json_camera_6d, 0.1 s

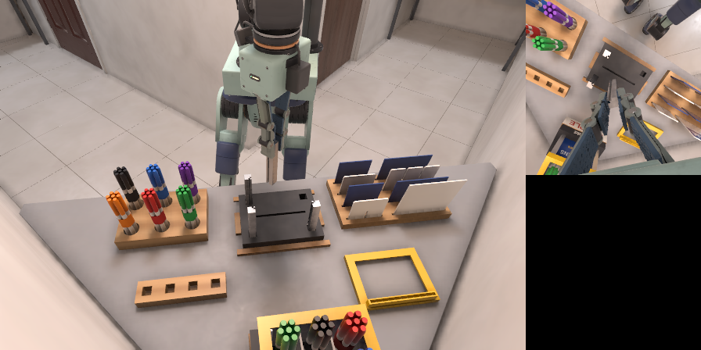R 18 -58 561, 0 68 73, 62 -57 54, 15. Base. Camera 625, 0 -68 -73
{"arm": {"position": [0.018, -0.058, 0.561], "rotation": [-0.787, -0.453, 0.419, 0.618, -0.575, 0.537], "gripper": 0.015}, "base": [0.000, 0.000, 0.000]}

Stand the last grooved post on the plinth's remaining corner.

{"arm": {"position": [0.035, -0.066, 0.569], "rotation": [-0.878, -0.347, 0.331, 0.479, -0.644, 0.597], "gripper": 0.000}, "base": [0.000, 0.000, 0.000]}
